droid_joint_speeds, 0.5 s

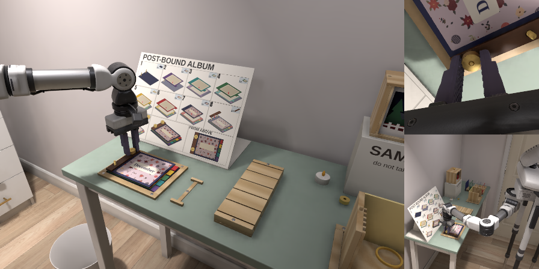R joints -65 88 96 107 93 84 71, 712 100 37, 0 -1 -100, -92 39 0, 22. Torso joints 631. Base. Camera 131 -333 468, 83 29 -48, 34 -94 1

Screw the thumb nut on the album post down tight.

[0.00, 0.00, 0.00, 0.00, -0.01, 0.00, 0.46, 1.00, -0.001, 0.000, 0.000, 0.000]
